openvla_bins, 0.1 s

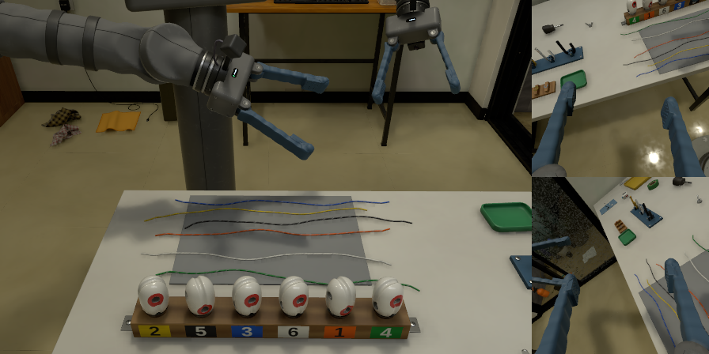R 75 -97 732, 92 35 16, -23 83 -51, 124. L 279 -161 858, -7 95 -29, -89 7 44, 124. Camera 520, 0 -82 -57

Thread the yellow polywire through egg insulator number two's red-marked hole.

131 134 136 124 117 128 255 128 128 128 128 128 128 255
